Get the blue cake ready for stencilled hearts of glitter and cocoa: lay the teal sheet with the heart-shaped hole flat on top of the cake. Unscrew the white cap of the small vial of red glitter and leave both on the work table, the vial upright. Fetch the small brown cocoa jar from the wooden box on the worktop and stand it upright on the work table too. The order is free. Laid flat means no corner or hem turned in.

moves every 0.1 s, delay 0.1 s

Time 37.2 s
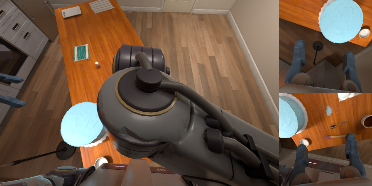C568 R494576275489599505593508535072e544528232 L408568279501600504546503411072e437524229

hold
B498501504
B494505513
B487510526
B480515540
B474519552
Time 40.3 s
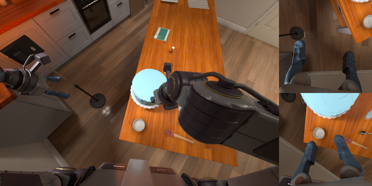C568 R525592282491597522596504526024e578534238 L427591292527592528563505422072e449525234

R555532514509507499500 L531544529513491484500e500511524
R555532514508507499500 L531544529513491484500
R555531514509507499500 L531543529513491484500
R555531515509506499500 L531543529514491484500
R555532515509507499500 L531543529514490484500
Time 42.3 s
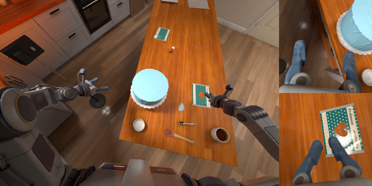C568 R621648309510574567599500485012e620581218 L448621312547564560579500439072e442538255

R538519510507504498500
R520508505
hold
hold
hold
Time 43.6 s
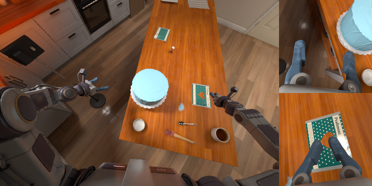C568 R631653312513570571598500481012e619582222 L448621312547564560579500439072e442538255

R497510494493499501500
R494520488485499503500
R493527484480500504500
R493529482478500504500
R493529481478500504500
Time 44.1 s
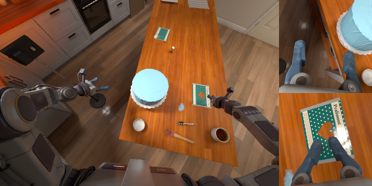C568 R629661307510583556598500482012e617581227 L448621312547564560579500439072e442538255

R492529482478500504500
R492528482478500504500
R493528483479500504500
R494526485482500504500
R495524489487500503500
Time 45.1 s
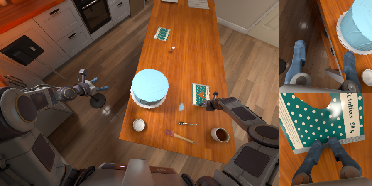C568 R625680298504598520598500482012e608586244 L448621312547564560579500439072e442538255

hold
R499503499500500500495
hold
R499503500500500500495
hold
R500502499
R500502499500500500495
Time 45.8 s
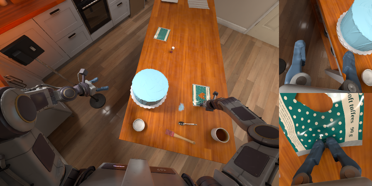C568 R625680298504598520598500482004e608586244 L448621312547564560579500439072e442538255

hold
hold
hold
hold
hold
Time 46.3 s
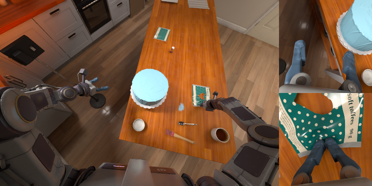C568 R625680298504598520598500482001e608586244 L448621312547564560579500439072e442538255

hold
hold
R500494499
R500486500
R501476501
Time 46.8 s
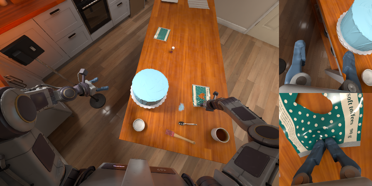C568 R625679297504598520598500482000e609585243 L448621312547564560579500439072e442538255

R501469504
R501463506
R502457508
R502453509
R502451510
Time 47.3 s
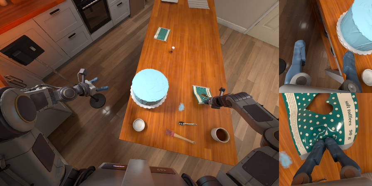C568 R626662300504598521598500482000e610576241 L448621312547564560579500439072e442538255

R501451510
R502452510
R502452510
R502454509
R501467506
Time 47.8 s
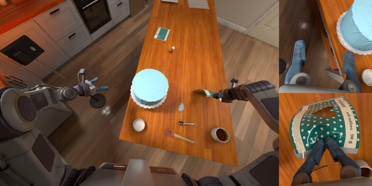C568 R626641304504598521598500482000e607566241 L448621312547564560579500439072e442538255

hold
hold
hold
hold
hold
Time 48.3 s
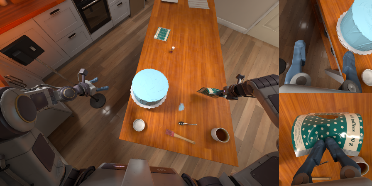C568 R627637305504598520598500482000e606564241 L448621312547564560579500439072e442538255

hold
hold
hold
hold
hold
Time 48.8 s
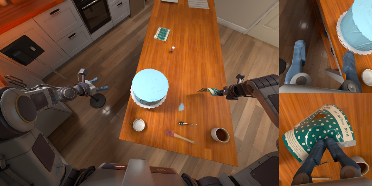C568 R627637305504598520598500482000e606564241 L448621312547564560579500439072e442538255

hold
hold
hold
hold
hold
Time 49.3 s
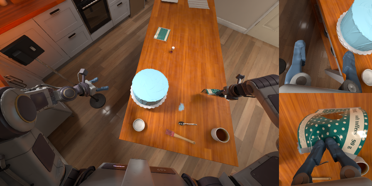C568 R627637305504598520598500482000e606564241 L448621312547564560579500439072e442538255

hold
hold
hold
hold
hold
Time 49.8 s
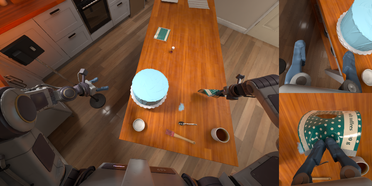C568 R627637305504598520598500482000e606564241 L448621312547564560579500439072e442538255

hold
hold
hold
hold
hold
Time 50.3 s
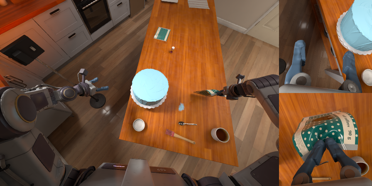C568 R627637305504598520598500482000e606564241 L448621312547564560579500439072e442538255

hold
hold
hold
hold
hold
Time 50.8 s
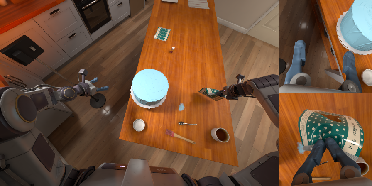C568 R627637305504598520598500482000e606564241 L448621312547564560579500439072e442538255

hold
hold
hold
hold
hold
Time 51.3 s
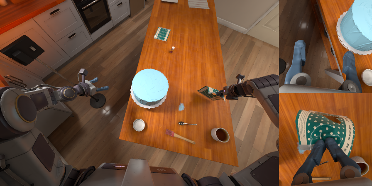C568 R627637305504598520598500482000e606564241 L448621312547564560579500439072e442538255

hold
hold
hold
hold
hold
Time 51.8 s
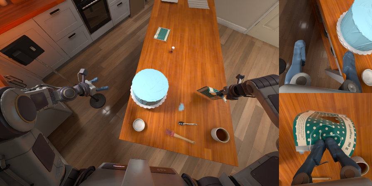C568 R627637305504598520598500482000e606564241 L448621312547564560579500439072e442538255

hold
hold
hold
hold
hold
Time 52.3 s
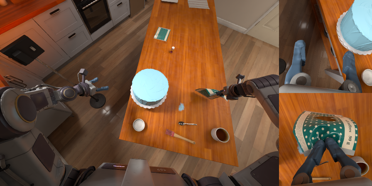C568 R627637305504598520598500482000e606564241 L448621312547564560579500439072e442538255

hold
hold
hold
hold
hold
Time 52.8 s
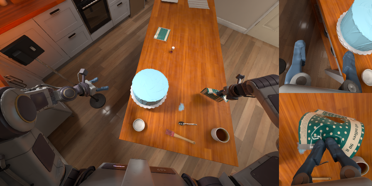C568 R627637305504598520598500482000e606564241 L448621312547564560579500439072e442538255

hold
hold
hold
hold
hold
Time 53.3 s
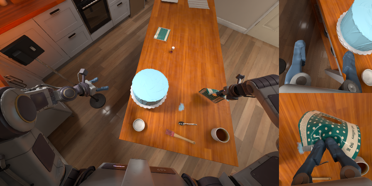C568 R627637305504598520598500482000e606564241 L448621312547564560579500439072e442538255

hold
hold
hold
hold
hold
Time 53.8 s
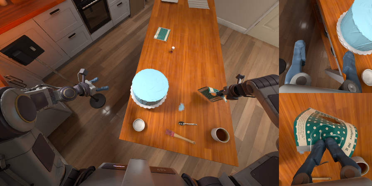C568 R627637305504598520598500482000e606564241 L448621312547564560579500439072e442538255

hold
hold
hold
hold
hold
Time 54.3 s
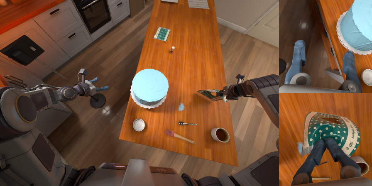C568 R627637305504598520598500482000e606564241 L448621312547564560579500439072e442538255

hold
hold
hold
R490483503501498500500
R481465505503495501500
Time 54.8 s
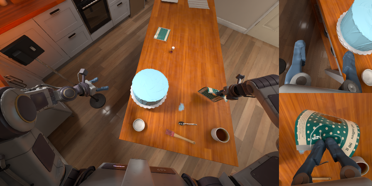C568 R626636305504598520598500482000e606564241 L448621312547564560579500439072e442538255

R473451507504492501500
R472449507503492501500
R471449507503491501500
R470449507503491501500
R467452507503491501500
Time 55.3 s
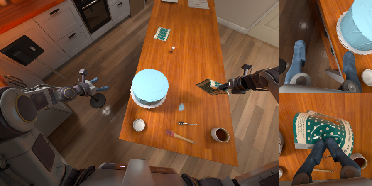C568 R614614308500596526600502494000e603553237 L448621312547564560579500439072e442538255

R462455508503491501500
R456461510503490501500
R451468511504490501500
R447477512504490501500
R445484512504490501500
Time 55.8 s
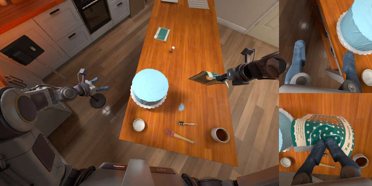C568 R592598312495595532599502510000e596545237 L448621312547564560579500439072e442538255

R443491513504489501500
R442496513504489502500
R441498513504490502500
R441499513504490502500
R442499513505490501500
